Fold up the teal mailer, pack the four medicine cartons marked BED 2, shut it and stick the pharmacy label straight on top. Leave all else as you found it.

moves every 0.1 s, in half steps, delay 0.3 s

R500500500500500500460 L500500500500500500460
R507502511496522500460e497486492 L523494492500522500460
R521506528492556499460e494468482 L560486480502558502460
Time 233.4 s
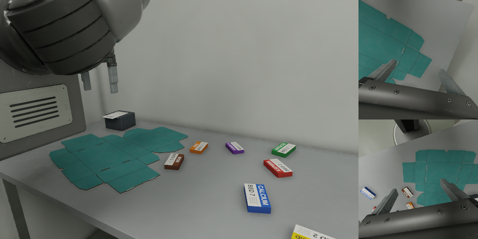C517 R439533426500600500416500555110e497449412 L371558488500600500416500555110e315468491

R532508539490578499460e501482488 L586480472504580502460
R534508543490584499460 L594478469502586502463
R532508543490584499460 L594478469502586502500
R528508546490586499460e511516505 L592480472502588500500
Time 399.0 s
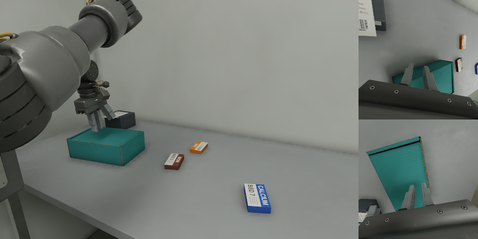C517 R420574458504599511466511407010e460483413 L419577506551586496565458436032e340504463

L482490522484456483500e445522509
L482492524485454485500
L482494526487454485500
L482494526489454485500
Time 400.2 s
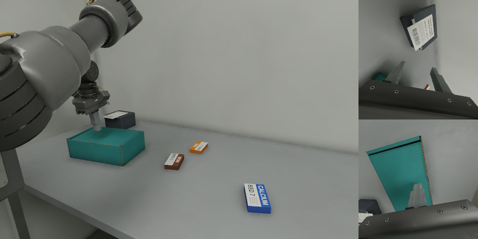C517 R420575459504599511465511407000e460483413 L406571523560571538566430528066e310513467

L482494522496450496500
L482492522496452496500
L487496513498468498500
L496498504
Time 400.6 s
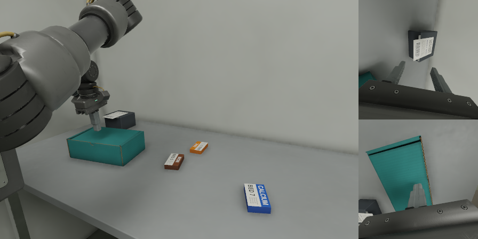C517 R420575459504599511465511407000e460483413 L403570527547570553550429550066e313513467

L498498500500498500500
hold
L502504502
L509532515
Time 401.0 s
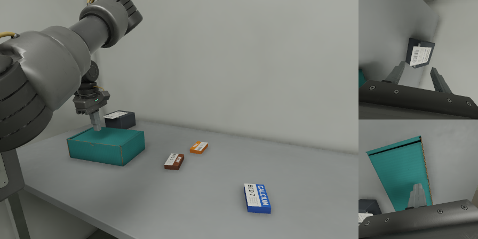C517 R420575459504599511465511407000e460483413 L400569530535571562536429561066e318512467

L519564530
L524566540498500498500
L524548542
L524526538
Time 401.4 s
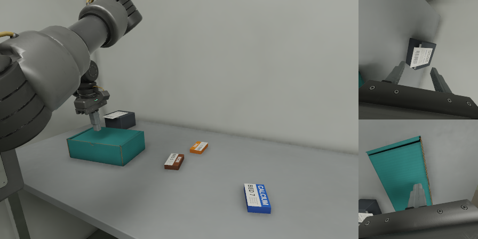C517 R420575458504599511465511407000e460483413 L401574532535571561535429561066e319514467

L521508532
L514500521
hold
hold
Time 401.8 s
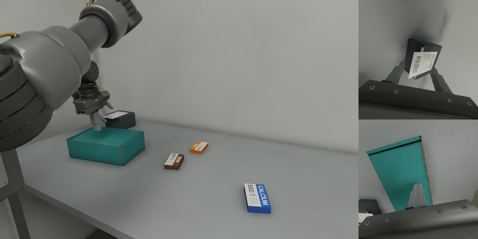C517 R420575459504599511465511407000e460483413 L406583541535571561535430562066e328521467

L498498500
hold
hold
hold
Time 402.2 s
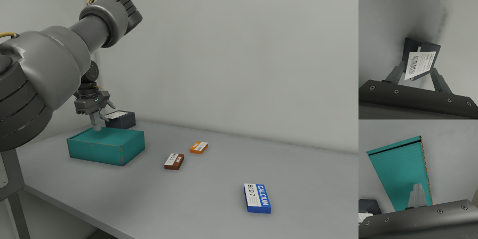C517 R420575459504599511465511407000e460483413 L407583543535571561535430562066e332522466

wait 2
L500498500500500500460
L502498500500500500460
L502500498500500500460
L500500500502500500460
L503498508502500500461
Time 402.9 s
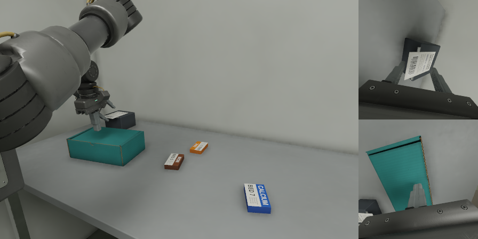C517 R420575459504599511465511407000e460483413 L407583543535571561535430562060e332522466

hold
hold
L500496498
hold
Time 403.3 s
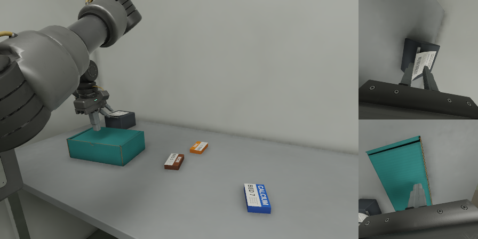C517 R420575459504599511465511407000e460483413 L407583543535571561535430562018e332522466

hold
R517500509500490500500 L500502498
R550498518506470497500 L500486500
R576496523510454495500 L502464502
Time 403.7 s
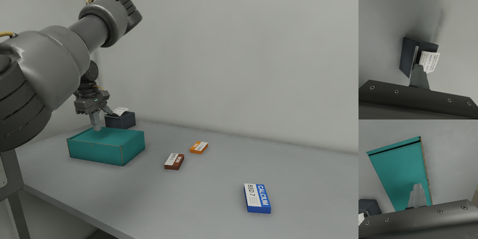C517 R420574458504599511465511407000e460483413 L408582543536570562535429561000e332521466

R588496522512446495500e562484470 L504436502
R586496522510446497500 L502426500
R585496524512446497500 L498420500e504444496
R583498527512446497500 L498434500
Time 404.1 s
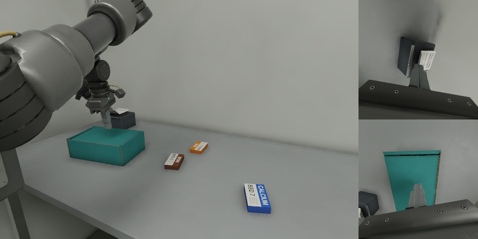C517 R432574462503599516490516402000e467482410 L408577544535571561535429562000e333519466

R583498525510446497500 L502466500
R585496524510446499500e564518470 L502492500
R585496526510446501500e564526470
R585498526508446501500e556534475
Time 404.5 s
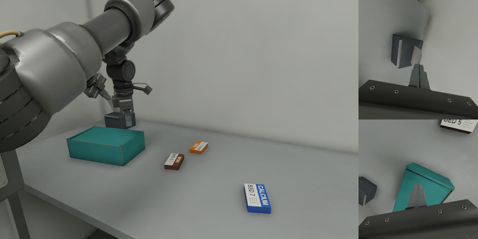C517 R450574468497597524529524407000e481480404 L408562544535571561535430562000e333509466

R585496524508446501500e544532480
R585496524508446501500e533534487
R581496525508446503500e518534498
R566498520508456503500e509530505
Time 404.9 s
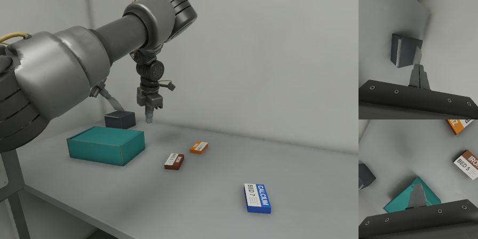C517 R468573473485595527563530428000e494485398 L408562544535571561535430562000e333508465

R533498509504476500500e502516504
Re500506502
L498498498
R498500500
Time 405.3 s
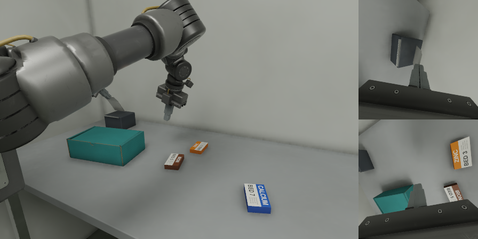C517 R484572478474593525582535455000e498492397 L408562544535571561535430562000e333508465

hold
B496500504
B485500515
B470499530
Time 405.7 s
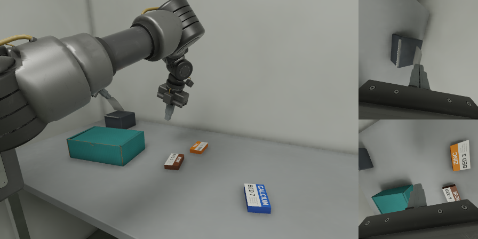C517 R484572478475593525583534457000e498493397 L408562544535571561535430562000e333508465

R491492493502500500500 L489492493 B461499540
R487488489 L487488487502500498500 B463499539
B475499526
R506504503 B489500511
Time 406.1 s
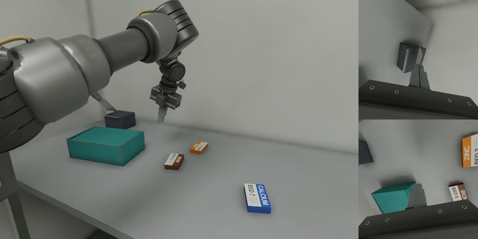C517 R473574478472593522586534461000e493493397 L393563539531572562532430564000e326508457

R515518513 L514520517
L511516515
R500500500
hold
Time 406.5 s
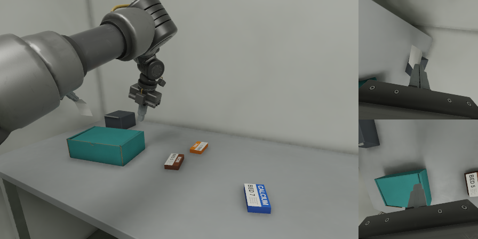C517 R459571473472593522588534468000e484493396 L375561528528570565527429565000e311508442

hold
hold
hold
hold
